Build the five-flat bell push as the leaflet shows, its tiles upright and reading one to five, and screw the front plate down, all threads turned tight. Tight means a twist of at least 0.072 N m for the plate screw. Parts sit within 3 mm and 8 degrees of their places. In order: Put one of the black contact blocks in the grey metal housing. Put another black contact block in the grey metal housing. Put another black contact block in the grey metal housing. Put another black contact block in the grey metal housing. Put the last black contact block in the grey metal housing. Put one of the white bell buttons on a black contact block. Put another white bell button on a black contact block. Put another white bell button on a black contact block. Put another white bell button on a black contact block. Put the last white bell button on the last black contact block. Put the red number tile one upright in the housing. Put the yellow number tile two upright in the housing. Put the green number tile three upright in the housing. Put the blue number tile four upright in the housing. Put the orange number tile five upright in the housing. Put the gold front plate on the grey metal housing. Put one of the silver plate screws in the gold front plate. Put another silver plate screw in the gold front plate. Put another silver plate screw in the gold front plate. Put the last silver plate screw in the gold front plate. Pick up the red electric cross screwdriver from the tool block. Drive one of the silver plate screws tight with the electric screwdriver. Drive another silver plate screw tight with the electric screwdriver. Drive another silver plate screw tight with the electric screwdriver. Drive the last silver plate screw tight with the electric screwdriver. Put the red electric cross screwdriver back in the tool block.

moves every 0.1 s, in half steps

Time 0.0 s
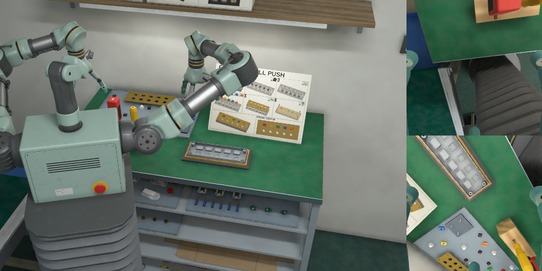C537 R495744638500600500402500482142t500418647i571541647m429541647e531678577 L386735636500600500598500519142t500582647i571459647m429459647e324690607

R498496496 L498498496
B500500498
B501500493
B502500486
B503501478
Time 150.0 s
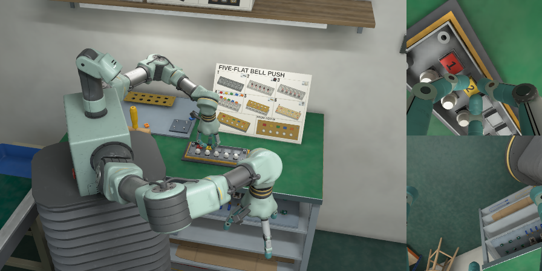C537 R537745470500600500471500596142t500418647i571541647m429541647e481678427 L508804643503599512523488597015t500513645i515493646m484493647e452732680

Lt500507501i502497500m499497500
Lt500506501i502496500m498496500
Li502497501
Lm498497501
L498494499
L498490499m499499500
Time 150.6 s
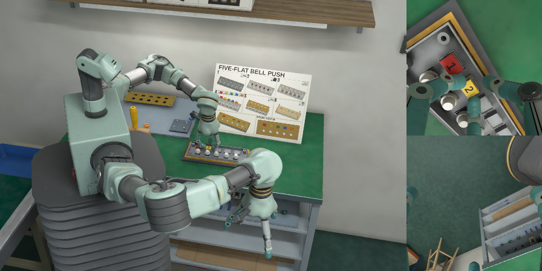C537 R537744470500600500471500596142t500418647i571541647m429541647e481678427 L508804643503599512523488597025t500520647i518490647m482489647e452732680

L498482499m500501500e506484499
L497474500t500503500i502499500m498500500
L487460508i503499500m498499500
L473448518
L445452537499488502500t500501500
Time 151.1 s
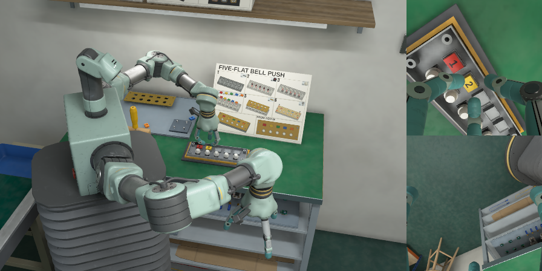C537 R537745470500600500471500596142t500418647i571541647m429541647e481678427 L506798643503599512523488597030t500523647i520489647m480489647e451728681

L415464558497474500500
L392482573497462500500
L380490580497456500500
L376496582497454500500
L376498582497454500500
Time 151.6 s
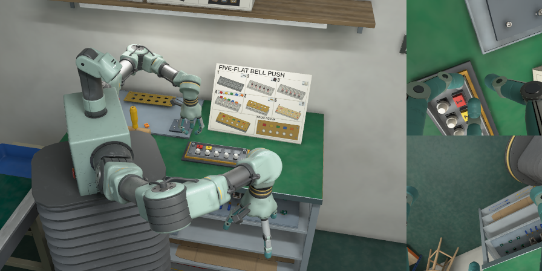C537 R537744470500600500471500596142t500418647i571541647m429541647e481678427 L489794655501599511503489599031t500523647i520489647m480488647e428725690

L378498580498454499500
L379496581498454499500
L378496580499454502500
L378496580499454502500
L378498580499454502500
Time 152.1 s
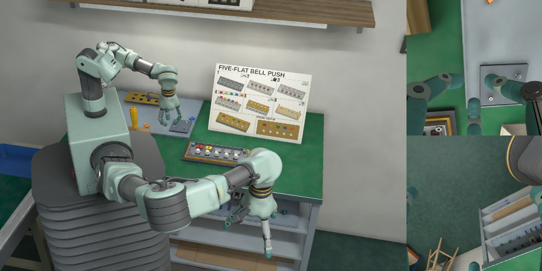C537 R537744470500600500471500596142t500418647i571541647m429541647e481678427 L462794673497600509468491594031t500523647i520489647m480488647e398723692

L379498581500454500500
L378498580499454502500
L376496582500454503500e383480464
L378496580500454503500e393484461
L378496580502454501500e399486456
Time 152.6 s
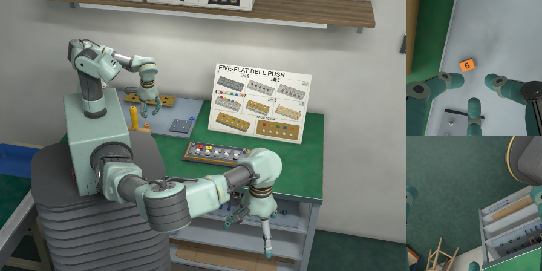C537 R537745470500600500471500596142t500418647i571541647m429541647e481678427 L437794690494600507439491579031t500523647i520489647m480488647e372718686

L379496581502456501500e409486455
L378498580502456501500
L378500580500454503500
L379502578502454501500
L388514573503454502500
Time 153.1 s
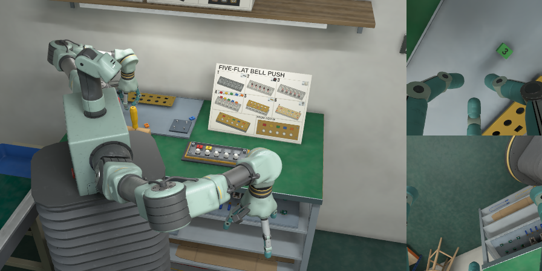C537 R537744470500600500471500596142t500418647i571541647m429541647e481678427 L413794707491600505417490556031t500523647i520489647m480488647e356715677

L405528562503454502500
L433540543502454504500e491520496
L463546525502456504500e505522503
L486536510503466502500
L494522501
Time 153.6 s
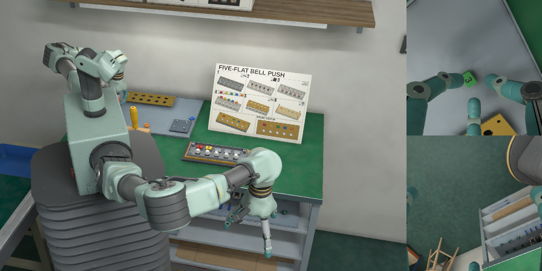C537 R537744470500600500471500596142t500418647i571541647m429541647e481678427 L400801716488599503405488528031t500523647i520489647m480488647e354717675

hold
hold
hold
hold
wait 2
L501496498
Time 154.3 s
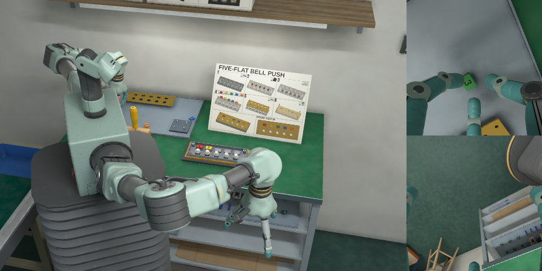C537 R537744470500600500471500596142t500418647i571541647m429541647e481678427 L399802715488599503404487524031t500523647i520489647m480488647e354718675

L501496498
hold
hold
L497506498
L496516499500502500500
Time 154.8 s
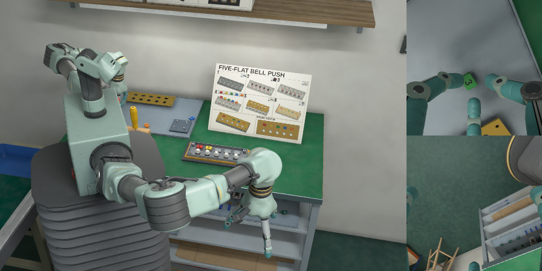C537 R537744470500600500471500596142t500418647i571541647m429541647e481678427 L399803715488599503404487524031t500523647i520489647m480488647e354718675

L496520499
L497516498t500496500i496502500m504502500
L497510498t500488500i489506500m511506500
L498506499t500494500i496502500m504503500
Lt500496498i494503497m505503497
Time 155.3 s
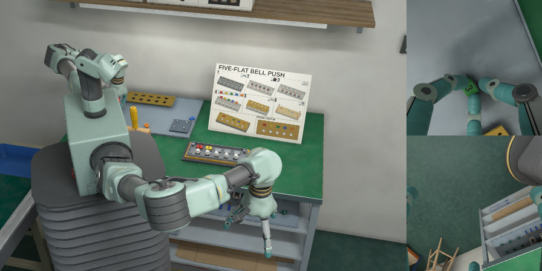C537 R537744470500600500471500596142t500418647i571541647m429541647e481678427 L399806715488599503404487525017t500515647i516492647m485492647e354719676

Lt500499499i495502497m505502497
hold
Lt500499500
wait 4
L498496499
L498492499
L498484499
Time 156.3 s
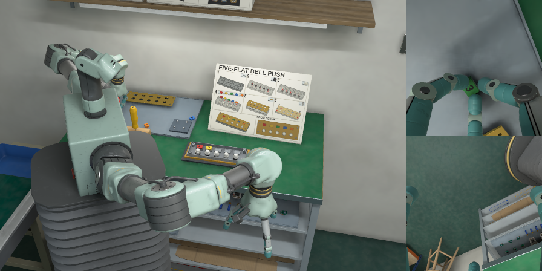C537 R537744470500600500471500596142t500418647i571541647m429541647e481678427 L399806715488599503404487525016t500514646i516493647m485493646e354719676

L500476497
L503456495
L514438488500502500500
L544436469498512499500
L575448450498526499500e520494514
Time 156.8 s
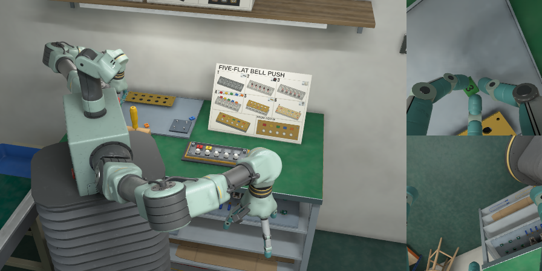C537 R537744470500600500471500596142t500418647i571541647m429541647e481678427 L401798714488599503404488527016t500514646i516493647m485493646e353716675

L602468435497536498500
L615482427497540498500
L620492423498540496500
L620496420500542497500
L620498420500542497500
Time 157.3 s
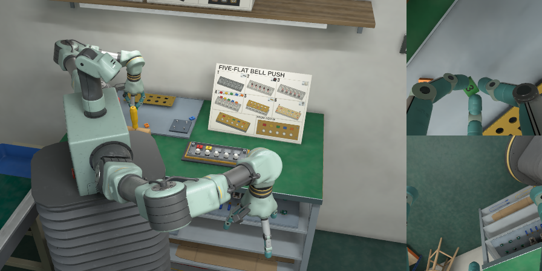C537 R537744470500600500471500596142t500418647i571541647m429541647e481678427 L424794700491599505415490551016t500514646i516493647m485493646e364717682

L619498422498542499500
L619498422498540499500
L619498422498542499500
L620498420500542497500
L620496420500542497500
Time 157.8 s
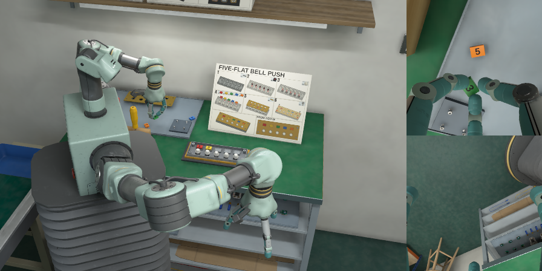C537 R537744470500600500471500596142t500418647i571541647m429541647e481678427 L449794684493600507433490574016t500514646i516493647m485493646e385720690

L620496420500542497500
L620496420500542497500e640514513
L619498422500542500500
L619498422501540498500
L620498423501540498500
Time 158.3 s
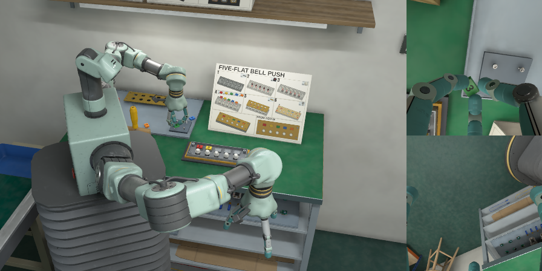C537 R537744470500600500471500596142t500418647i571541647m429541647e481678427 L474794669496600508458491590016t500514646i516493647m485493646e413724692

L619498422501540498500
L619496422501542498500
L619496422501542498500
L619496422501542498500
L617498424503542500500
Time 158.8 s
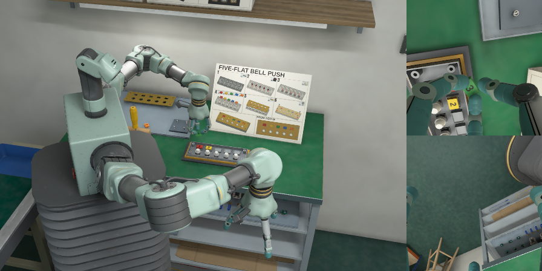C537 R537744470500600500471500596142t500418647i571541647m429541647e481678427 L499794653499600510485490598016t500514646i516493647m485493646e441725686

L610504428503542500500
L595510438503542500500
L568522455503542500500
L541528473503538500500
L516524487501528498500
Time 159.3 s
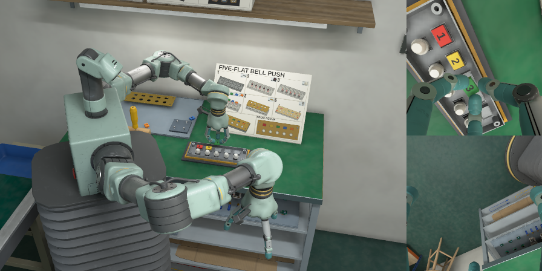C537 R537745469500600500471500596142t500418647i571541647m429541647e481678427 L517797641501599512514488598016t500514646i516493647m485493646e460726675

L505514496
hold
L499500502500502500500
hold
hold
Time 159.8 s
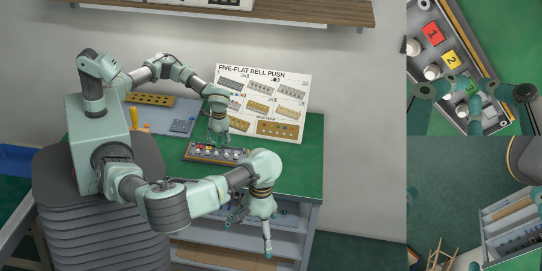C537 R537744470500600500471500596142t500418647i571541647m429541647e481678427 L518799641502599512521488597016t500514646i516493647m485493646e461727675

hold
hold
hold
L494496501
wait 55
L497504500
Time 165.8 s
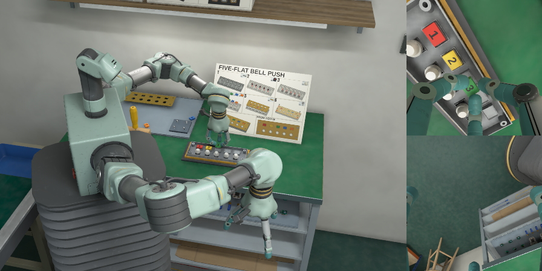C537 R537744470500600500471500596142t500418647i571541647m429541647e481678427 L518799641502599512521488597016t500514646i516493647m485493646e461727675

L497510498
L497514498
L497516498
L497514500
L497512500
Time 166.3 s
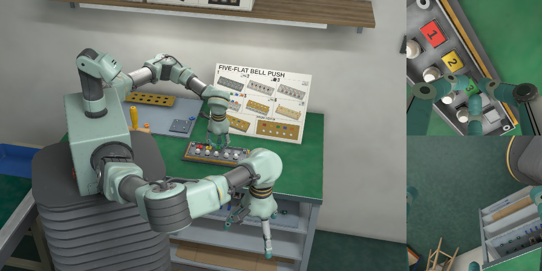C537 R537744470500600500471500596142t500418647i571541647m429541647e481678427 L518801640502599512521488597016t500514646i516493647m485493646e461729675

L497508500
L497506500
L497504500
hold
hold
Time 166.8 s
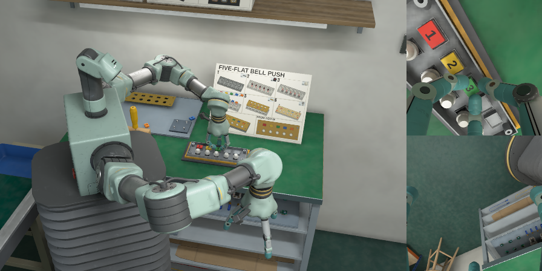C537 R537744470500600500471500596142t500418647i571541647m429541647e481678427 L518803640502599512521488597016t500514646i516493647m485493646e461730674

L499500502
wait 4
Li494501498
hold
hold
Lt500501500i495500499m504501499
Lt500503500i498499499m501499499
Lt500506501i501497500m498497500
Li502497500
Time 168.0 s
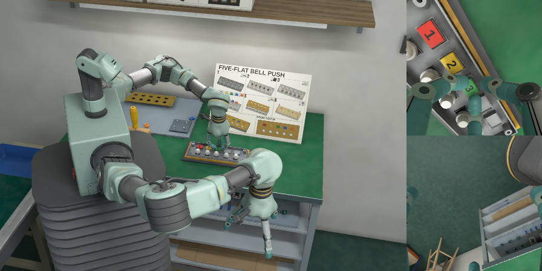C537 R537745470500600500471500596142t500418647i571541647m429541647e481678427 L518804641502599512521488597020t500518646i516492646m484491646e461730674

L497498500i502497501m498497501
Li502497500m498498500
L497494500t500501500m499499500
L497492500i501499500
L497484500
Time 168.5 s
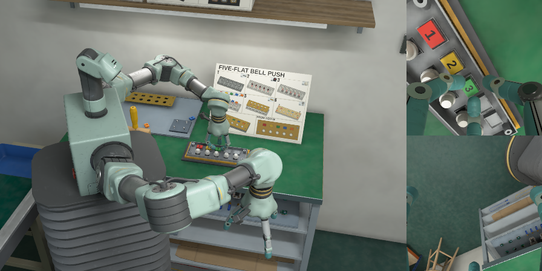C537 R537744470500600500471500596142t500418647i571541647m429541647e481678427 L518803640502599512521488597026t500520646i518489647m482489646e461730674

L497476500t500502500i502500500m498499500
L494464505t500503500i502499500m497499500
L489454512
L474454533497518500500e467462526
L460462557493546500500
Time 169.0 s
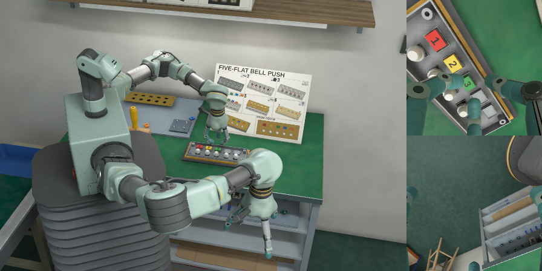C537 R537745469500600500471500596142t500418647i571541647m429541647e481678427 L516796643503599511525488596031t500523646i520488647m479488646e459726676

L445476578491570499500
L437488590490584498500
L435494596490588498500
L434498598492590497500
L435498596492590494500
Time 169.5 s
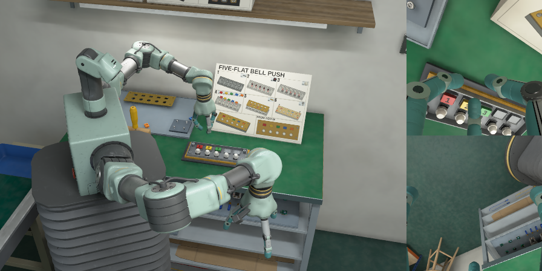C537 R537744470500600500471500596142t500418647i571541647m429541647e481678427 L504794661508600501574493567031t500523646i520488647m479488646e438721687

L435498596494590491500
L436498597495590489500
L440498599496590488500
L443498602498590486500
L448498605496590485500
